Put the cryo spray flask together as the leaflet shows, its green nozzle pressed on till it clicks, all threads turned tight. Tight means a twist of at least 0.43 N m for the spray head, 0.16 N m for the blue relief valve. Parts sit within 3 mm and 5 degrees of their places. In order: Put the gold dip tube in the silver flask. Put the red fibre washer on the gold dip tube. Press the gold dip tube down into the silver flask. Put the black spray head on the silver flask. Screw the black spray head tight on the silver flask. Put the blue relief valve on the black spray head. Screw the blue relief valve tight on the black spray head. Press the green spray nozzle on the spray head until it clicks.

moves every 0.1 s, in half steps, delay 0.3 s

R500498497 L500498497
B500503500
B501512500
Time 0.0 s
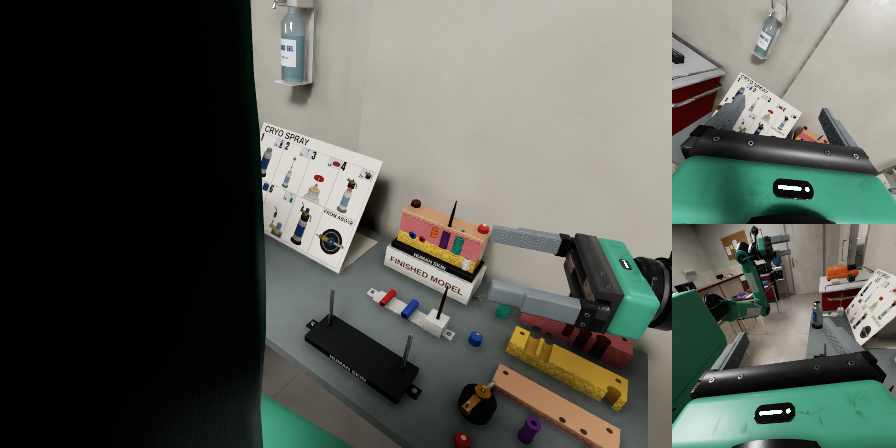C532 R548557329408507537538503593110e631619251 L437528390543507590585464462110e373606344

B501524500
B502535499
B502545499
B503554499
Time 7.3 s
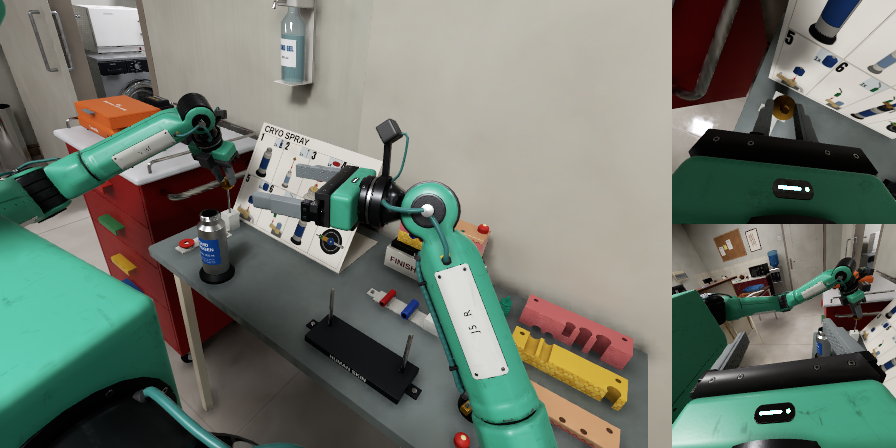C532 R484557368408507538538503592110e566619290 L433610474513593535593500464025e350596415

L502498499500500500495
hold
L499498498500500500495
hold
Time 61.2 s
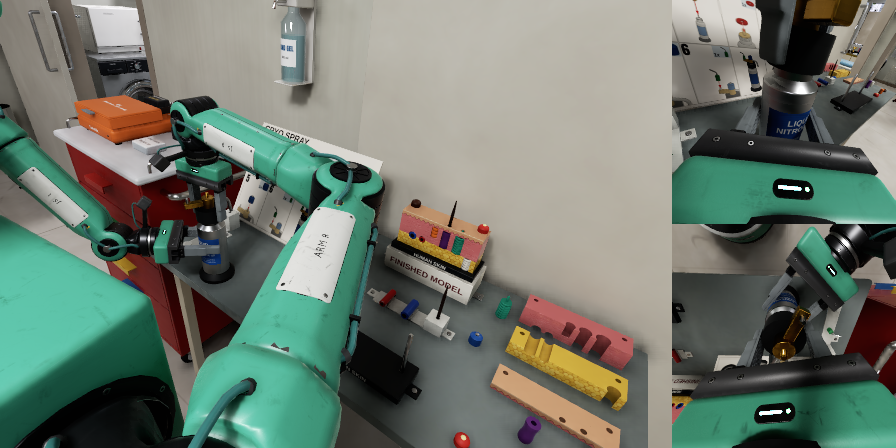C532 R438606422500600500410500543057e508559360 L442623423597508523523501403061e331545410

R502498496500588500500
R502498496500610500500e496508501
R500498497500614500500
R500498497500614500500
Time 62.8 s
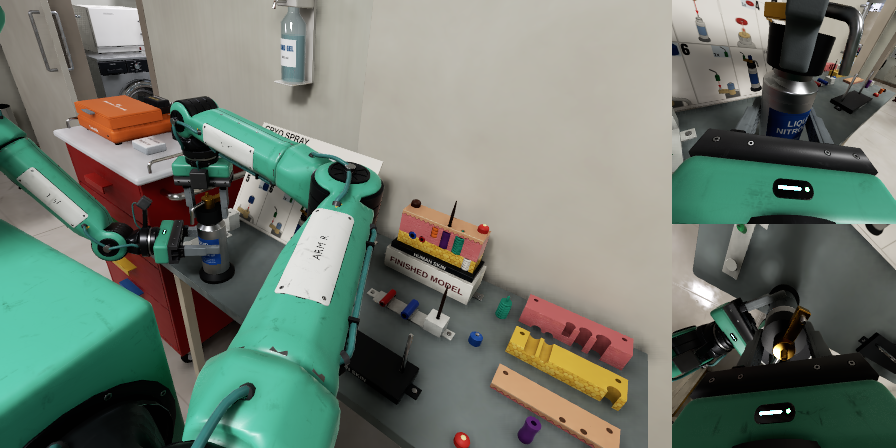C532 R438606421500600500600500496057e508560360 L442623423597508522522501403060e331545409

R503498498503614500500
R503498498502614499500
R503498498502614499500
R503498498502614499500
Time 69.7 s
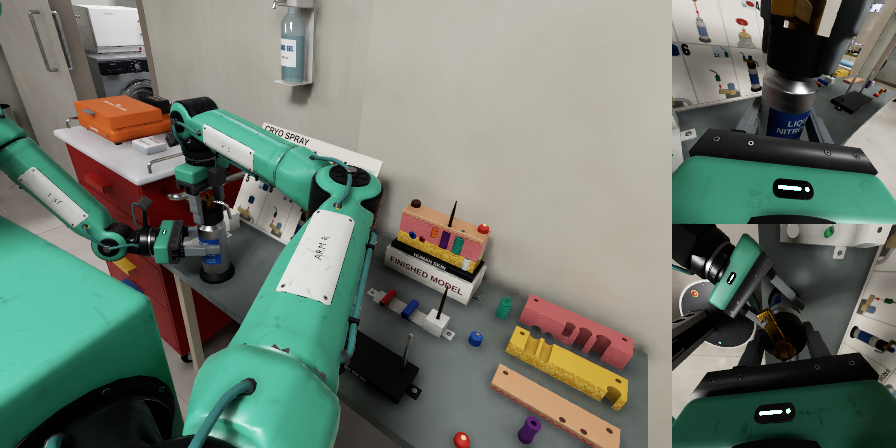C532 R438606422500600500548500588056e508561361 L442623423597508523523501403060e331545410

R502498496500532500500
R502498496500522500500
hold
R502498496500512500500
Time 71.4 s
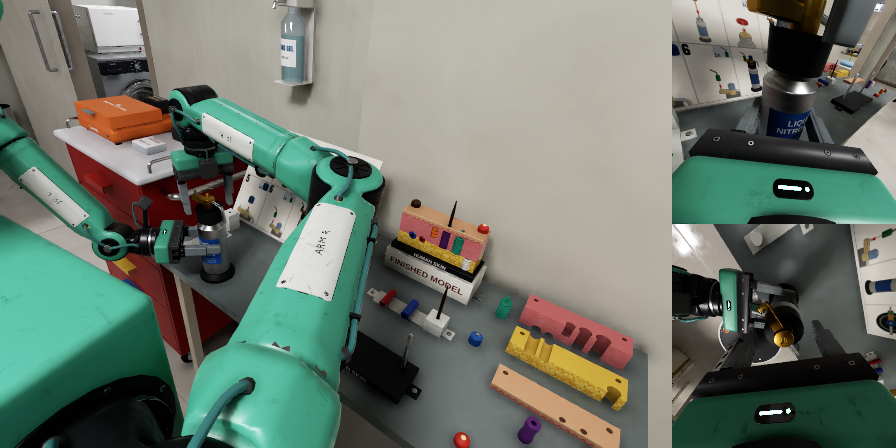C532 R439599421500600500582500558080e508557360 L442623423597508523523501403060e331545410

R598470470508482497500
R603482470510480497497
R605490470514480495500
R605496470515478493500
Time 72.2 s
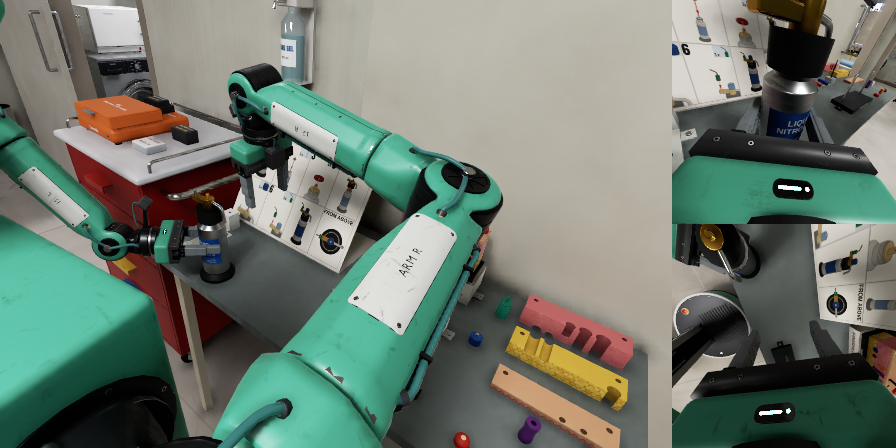C532 R475587412503599516563486576074e540551346 L442623423597508523523501403060e331545410

R604506468511476492500
R601506468508476491495
R604508468506476491500
R604512468501476492500
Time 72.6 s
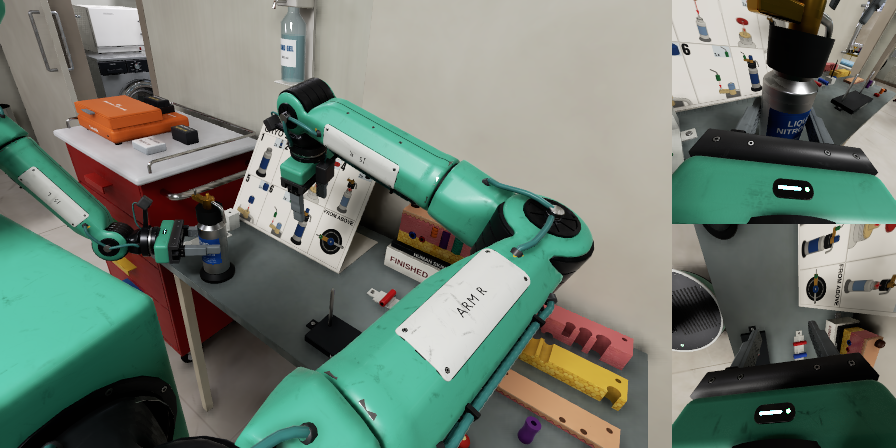C532 R500588405505596528546473585070e563555326 L442623423597508523523501403060e331545410

R603514467497476492500
R602516465494476492495
R601518464492476493500
R601522464489476496500
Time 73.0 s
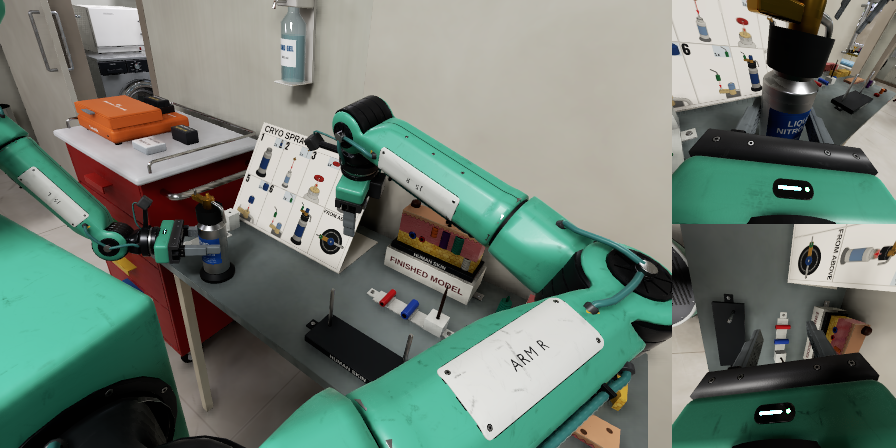C532 R520591400505595530530469590065e572558313 L442623423597508523523501403060e331545410

R599526465486476495500
R599530465485476497496
R596536464483476498500
R593540464482476499500
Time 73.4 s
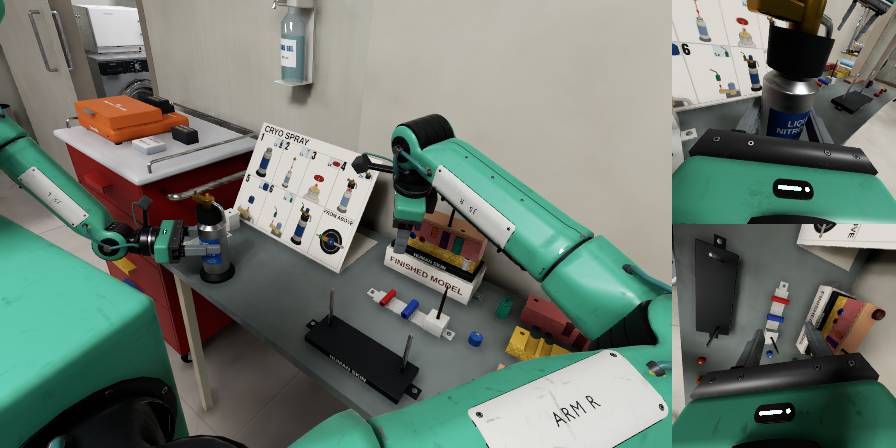C532 R544596392504597524510476597060e580562296 L442623423597509523523501403060e331545410

R590548467482478499500e506510475
R587556469484478499496e507510482
R578566471486478501500
R568574473487480500500
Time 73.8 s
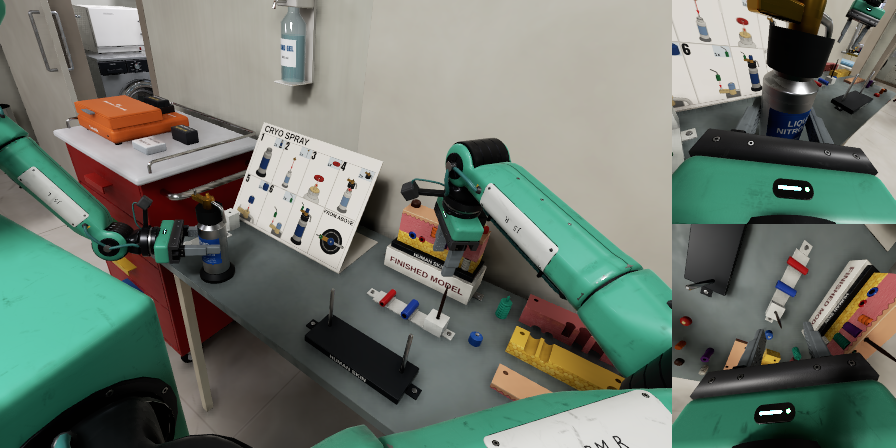C532 R562604385502599513494487599056e582564289 L442623423597508523523501403060e331545410

R554582479490482500500
R538586484494484499500
R520572490497488500500
R508552497499492498500
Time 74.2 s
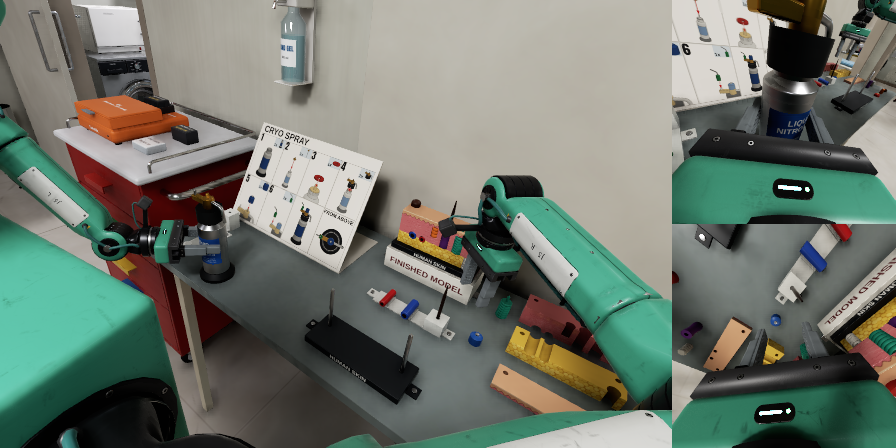C532 R580621379500600502477498597052e583569285 L442623423597508523523501403060e331545410

R500524500
hold
R499498498500500500500
hold
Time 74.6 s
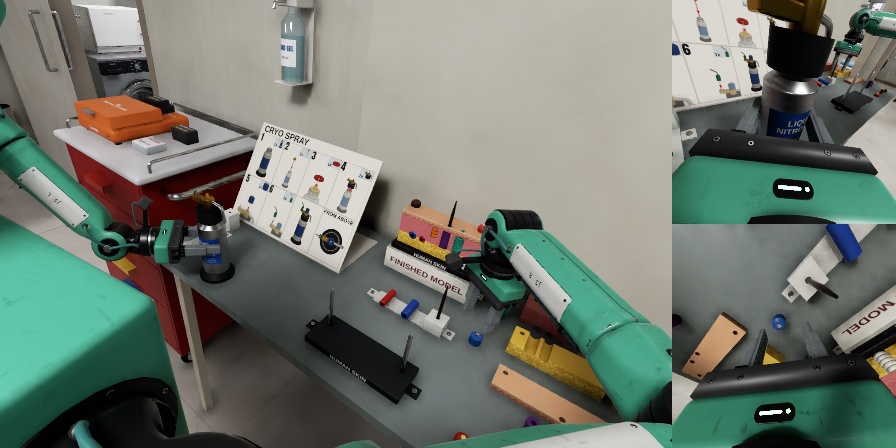C532 R583633378500600500471500596052e583574285 L442623423597508523523501403060e331545410

R499498498
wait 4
R497496500
hold
hold
hold
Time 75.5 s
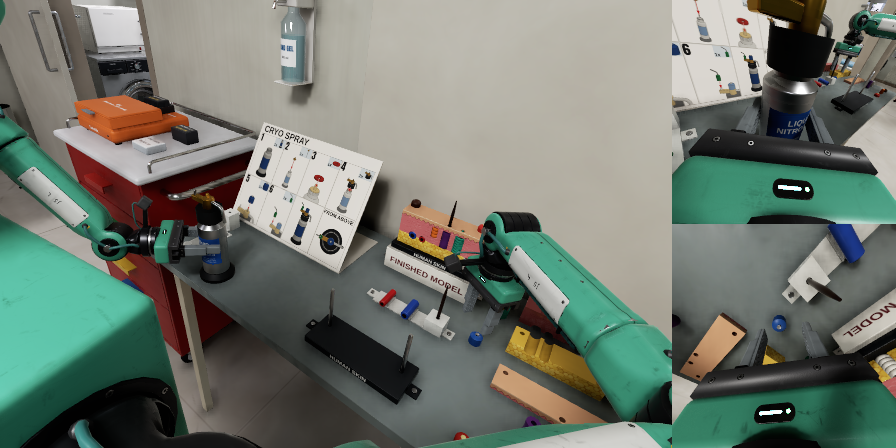C532 R583633378500600500471500596052e583574285 L442623423597508523523501403060e331545410

R508516491500504500500
R515536486500508500500
R510546487
R501544494
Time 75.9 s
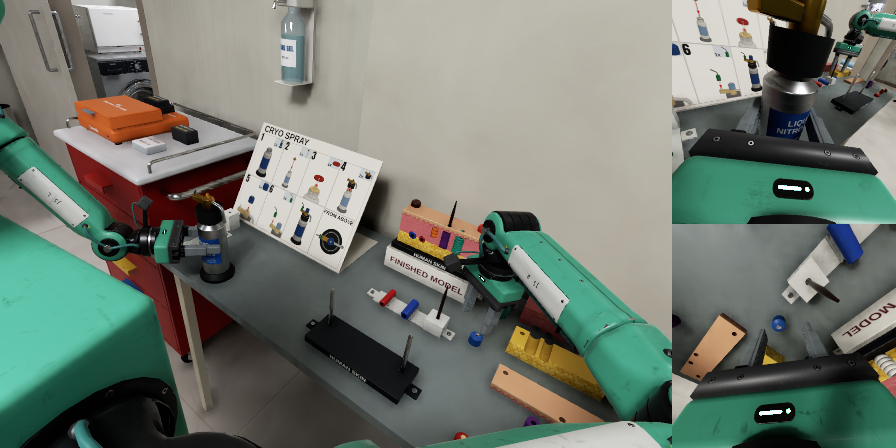C532 R583633379500600500471500596052e583574285 L442623423597508523523501403060e331545410

R499536498
R499526498
R499512498
hold
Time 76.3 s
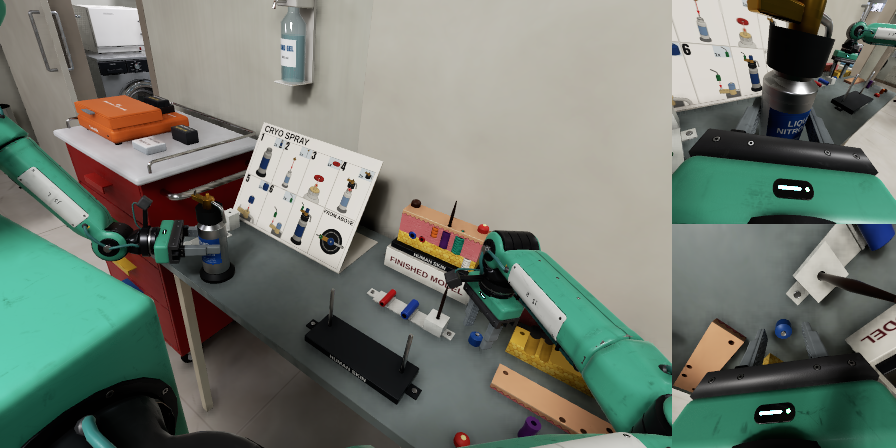C532 R585644377500600500474500597052e583578284 L442623423597508523523501403060e331545410

hold
R499498498500502500460
R499498498500502500460
R499498498500500500460
R499498498500500500475
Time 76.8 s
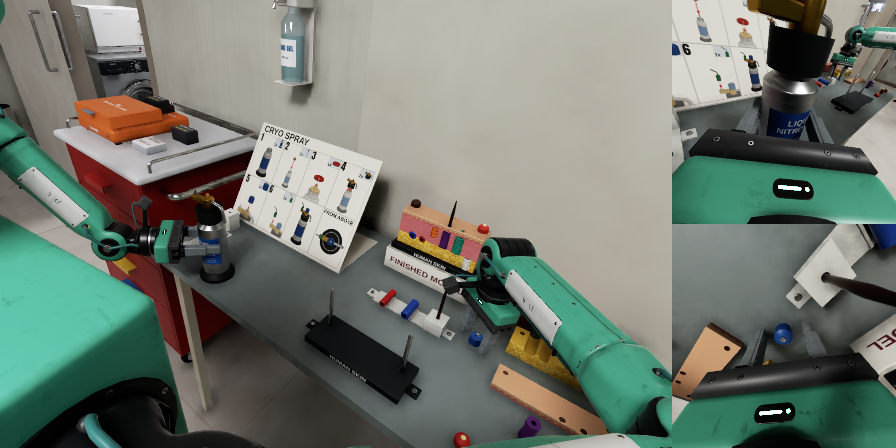C532 R585646377500600500474500597052e583579284 L442623423597508523523501403060e331545410

hold
hold
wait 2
R499470498
R497440500
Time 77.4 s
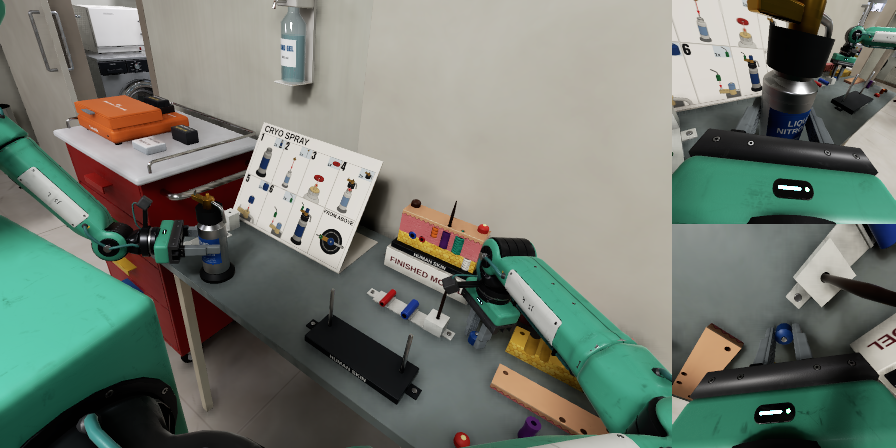C532 R585646377500600500475500597025e583579284 L442623423597508523523501403060e331545410

R492408503504500499500
R482390506507500500500
R467382510509500498500e503456498
R452386516513498498500e502454506
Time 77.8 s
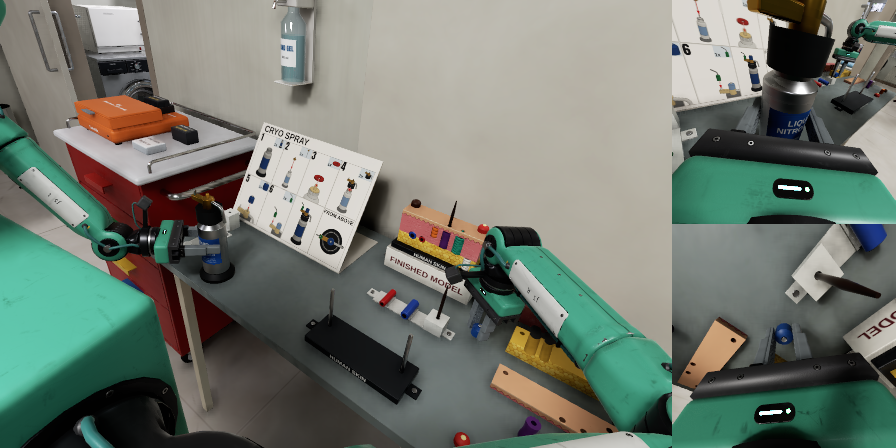C532 R584635377500600501475499597025e583575283 L442623423597508523523501403060e331545410

R435394524515490496500e500462510
R423406528516482495500e496472521
R408420535518472491500
R398434538517464489500
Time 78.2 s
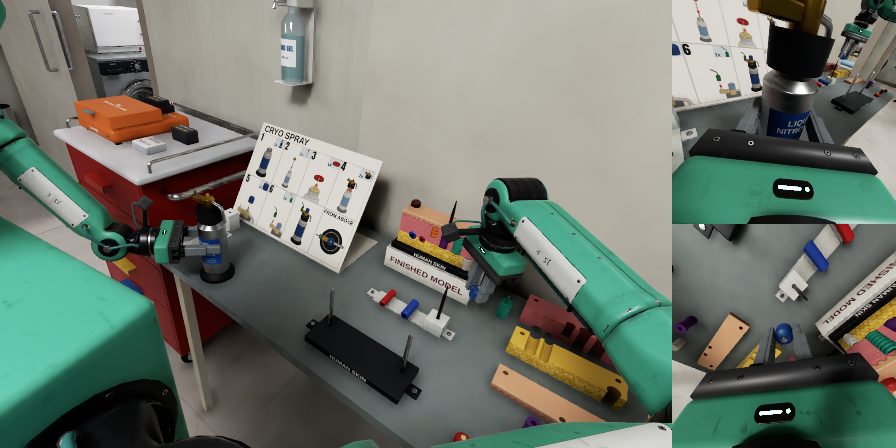C532 R574611381502599510472491596025e584566283 L442623423597508523523501403060e331545410

R391446538516458488500
R388458538513456488500
R383468538509454486500
R382476540506452485500
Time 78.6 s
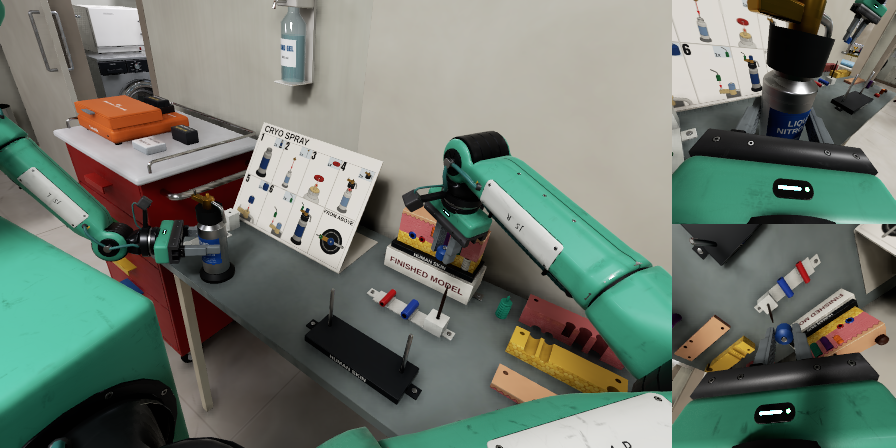C532 R556597388505597522452483586025e583562287 L442623423597508523523501403060e331545410

R381482538502450486500
R382484537496450485500e457478588
R382488537492450486500e446472594
R379488536489448488500
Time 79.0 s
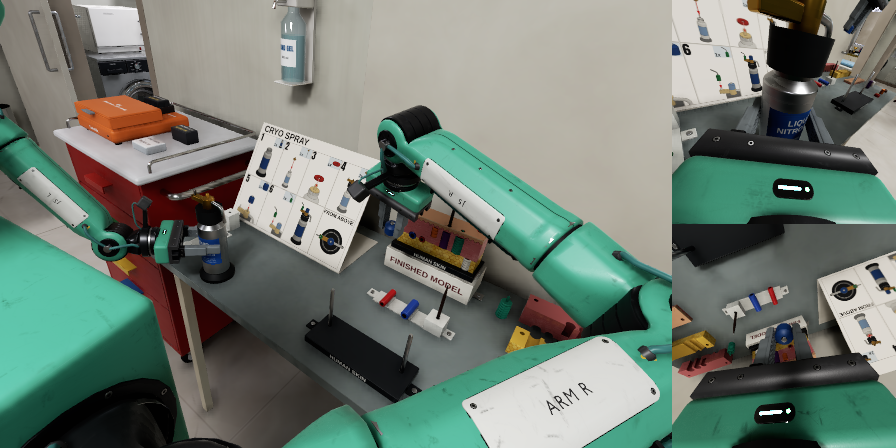C532 R528591397506595530421486559025e576558305 L442623423597508523523501403060e331545410

R378488535484446489500
R381490532483448491500
R381492532482448493500
R380490531482450496500
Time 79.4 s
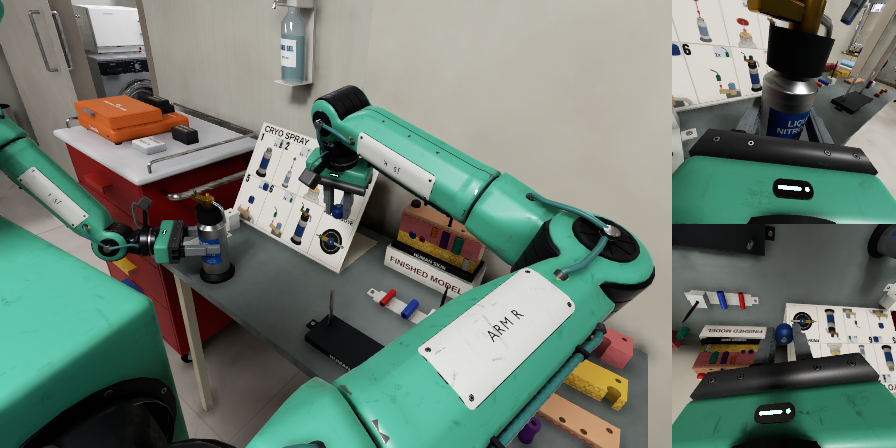C532 R505588404505597525405497530025e567553321 L442623423597508523523501403060e331545410

R380490531480452497500
R380492534482452499500
R381494532486454501500
R386496532488458501500
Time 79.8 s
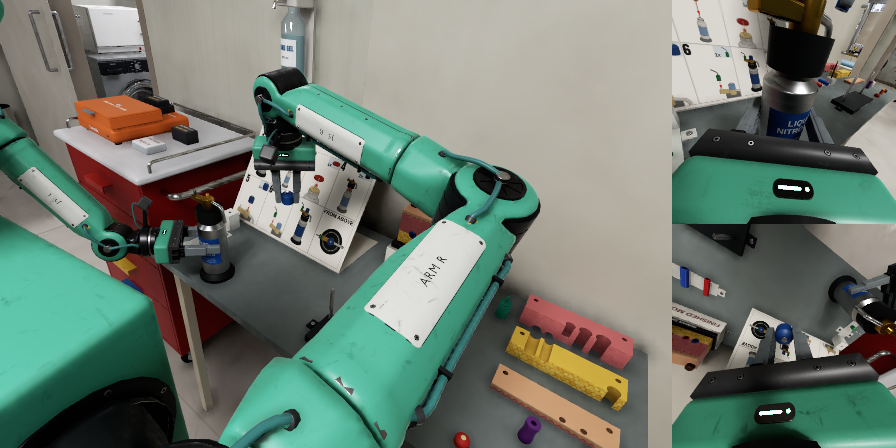C532 R476587412502599510401503488025e542549344 L442623423597508523523501403060e331545410

R402496527493466500500
R421496522497474500500
R447496516500484500500
R466498508501490502500
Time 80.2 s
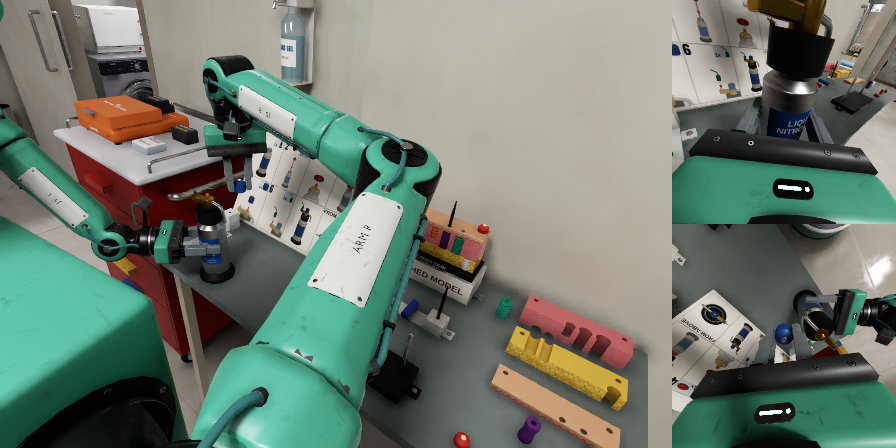C532 R452586420500600500409501458025e518548356 L442623423597508523523501403060e331545410

R479498506501494502500
R485498504500496500500
R492498499500498500500
R498498497
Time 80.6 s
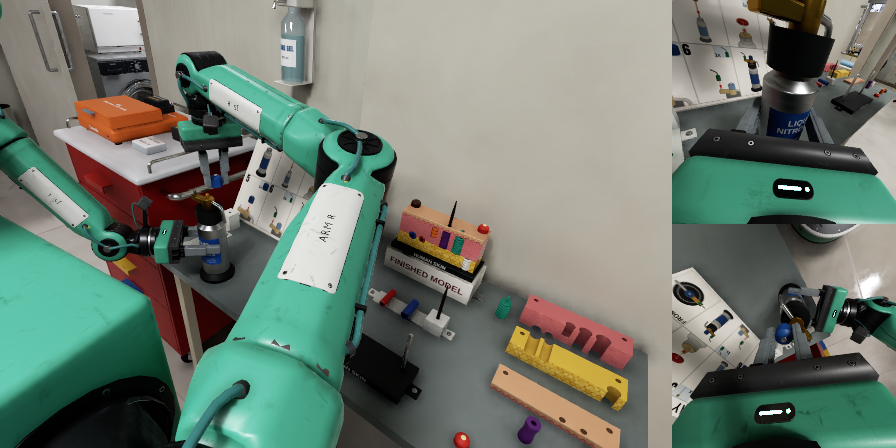C532 R443586422500600500414500450025e510548358 L442623423597508523523501403060e331545410

hold
hold
hold
hold
hold
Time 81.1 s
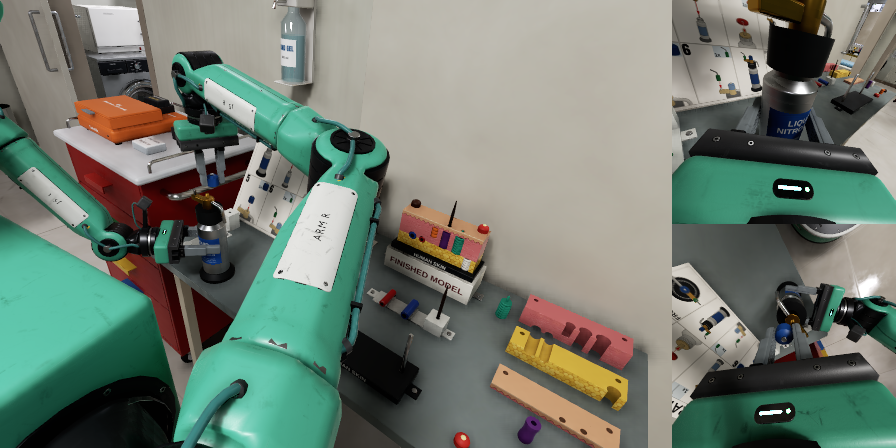C532 R442586423500600500414500449025e508548359 L442623423597508523523501403060e331545410

R502498496
hold
R502498496
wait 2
R490508493
R480516487
R482518489
R492516493
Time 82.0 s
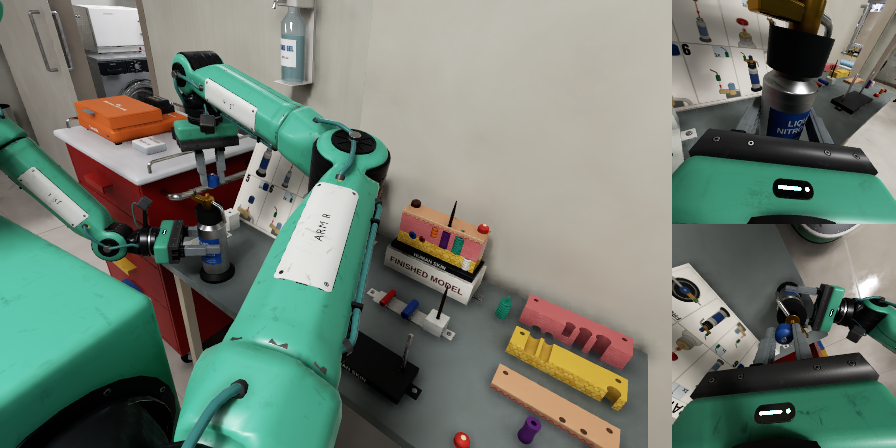C532 R442586422500600500414500449025e508548359 L442623423597508523523501403060e331545410

R499514496
R500514497
R500512497
R500514497
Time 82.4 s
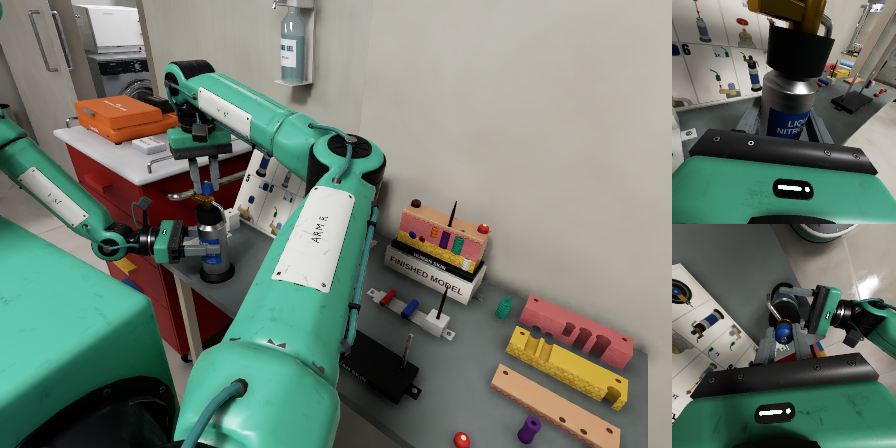C532 R439590421500600500414500449025e507549360 L442623423597508523523501403060e331545410

R502508496
R502504496
hold
hold
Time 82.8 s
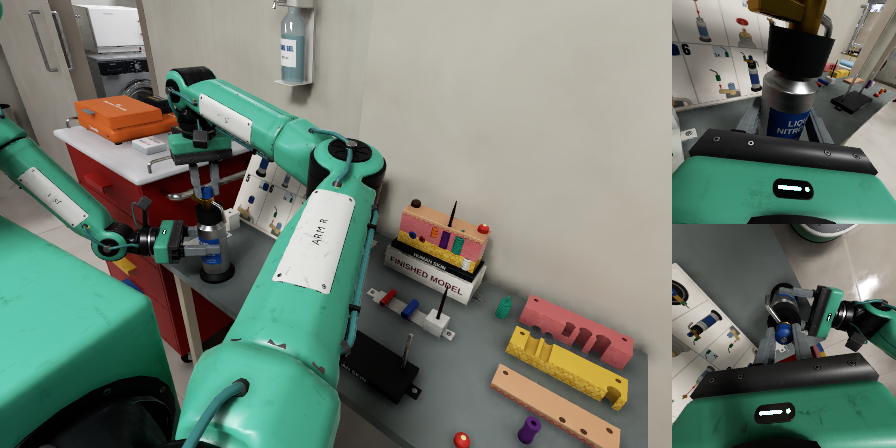C532 R438592421500600500414500449025e508551360 L442623423597508523523501403060e331545410

R503504498500544500500
R503504498500588500500
R503504498500608500500
R503504498500610500500
R503504498500610500500
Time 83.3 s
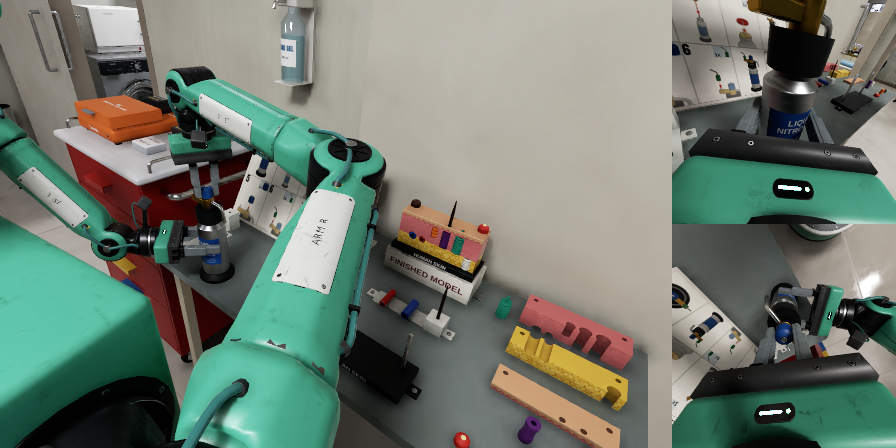C532 R438592421500600500405500468025e507551360 L442623423597508523523501403060e331545410

R503504498500610500500
R505504496500610500500
R505504496500610500500
R506504498500610500500
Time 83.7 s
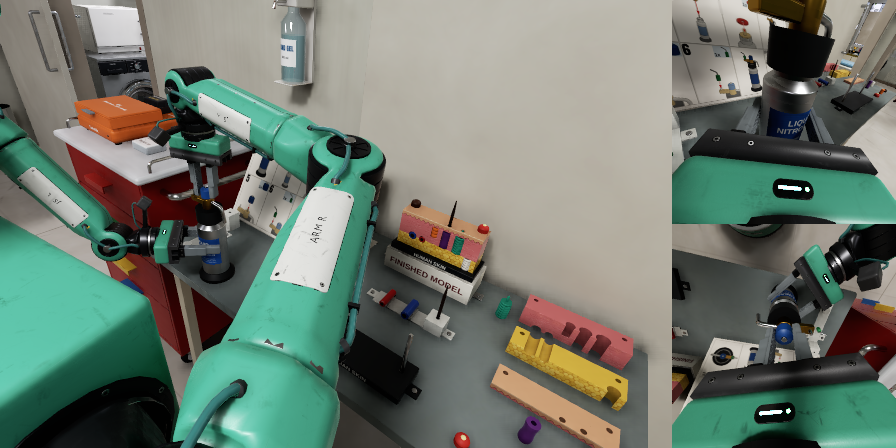C532 R438592421500600500407500536025e507550360 L442623423597508523523501403060e331545410

R506504498500610500500
R505504496499610498500
R505504496499610498500
R505504496500610500500
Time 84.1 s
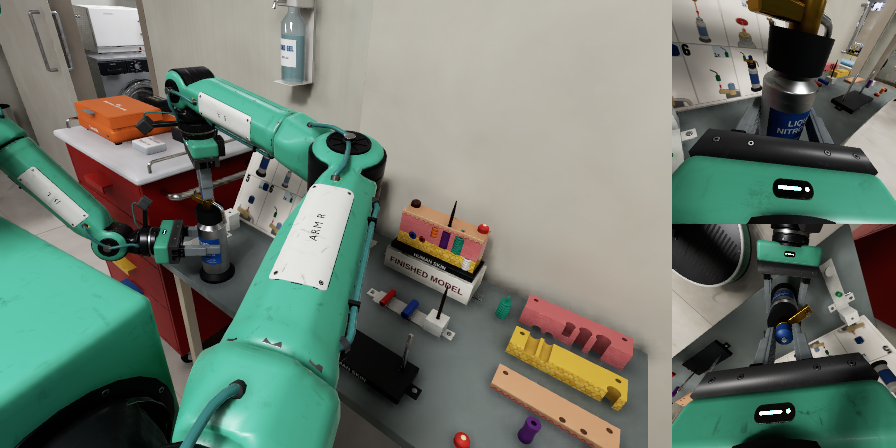C532 R438592421500600501461499592025e508548359 L442623423597508523523501403060e331545410

R505504496500610500500
R505504496499610498500
R504504495499610498500
R504502495499610498500
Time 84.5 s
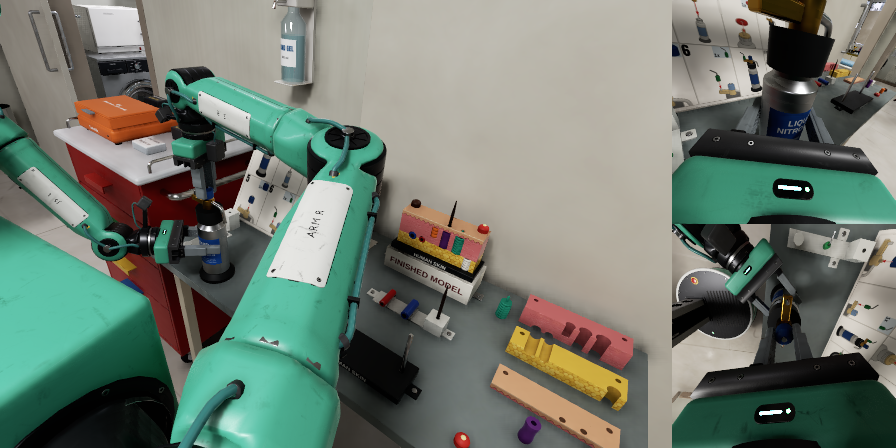C532 R438592421499600501539500592025e508546359 L442623423597508523523501403060e331545410

R504502495499610498500
R504502495498610501500
R504502495498608501500
R501502494499608498500
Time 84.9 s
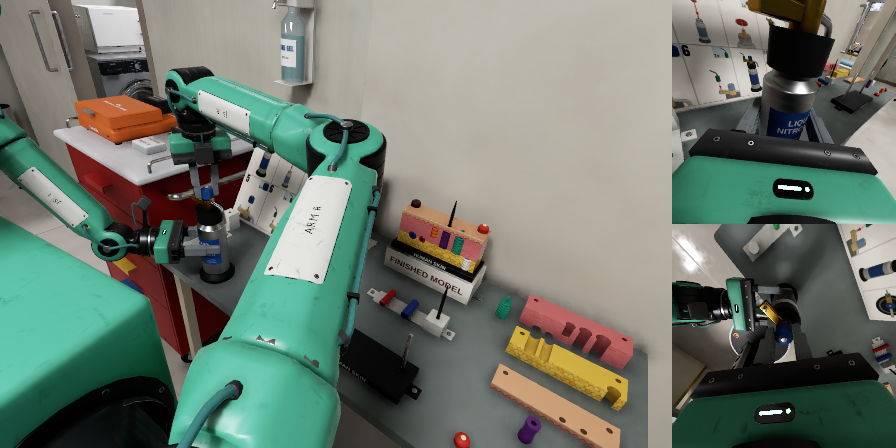C532 R438592421500600501593500537025e507544358 L442623423597508523523502403060e331545410

R501502494499610498500
R501502494498610501500
R501500494498610501500
R501500494500610500500
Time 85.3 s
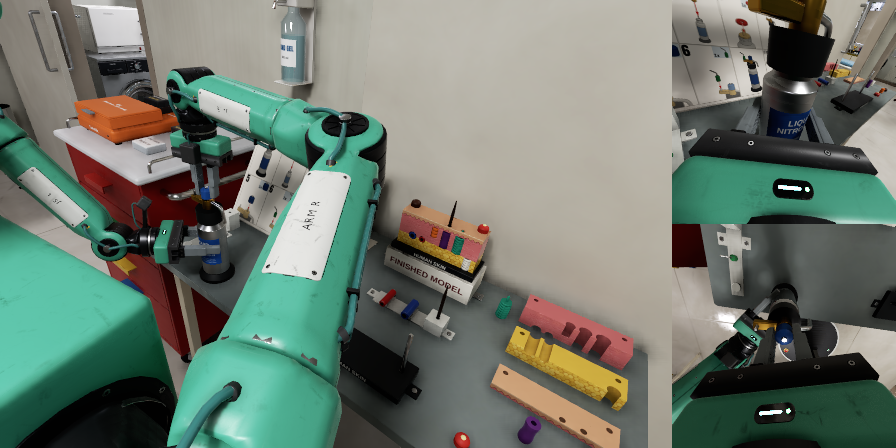C532 R438592422500600501591501459025e507542358 L442623423597508523523501403060e331545410

R501500494500610500500
R501500494500610500500
R500500497498602501500
R500500497500564500500
